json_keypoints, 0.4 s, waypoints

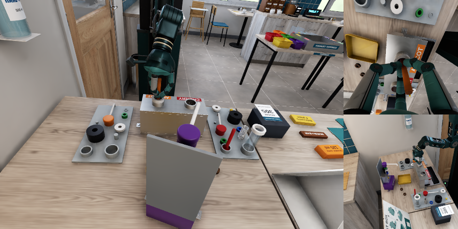R 366 -30 166, -2 0 -100, -90 44 2, 5, tips 0 -6 149, 14 8 153, -9 5 152. Base. Camera 898 -80 505, -77 15 -62, 12 99 10
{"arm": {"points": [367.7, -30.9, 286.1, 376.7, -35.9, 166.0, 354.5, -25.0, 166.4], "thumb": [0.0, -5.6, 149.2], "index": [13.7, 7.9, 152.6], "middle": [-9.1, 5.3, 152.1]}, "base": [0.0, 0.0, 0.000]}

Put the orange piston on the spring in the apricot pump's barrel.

{"arm": {"points": [367.4, -30.2, 287.0, 376.6, -35.1, 167.0, 358.7, -26.3, 167.0], "thumb": [0.0, -3.3, 147.7], "index": [-4.3, -0.1, 142.6], "middle": [6.4, -0.2, 143.1]}, "base": [-0.1, 0.0, 0.000]}
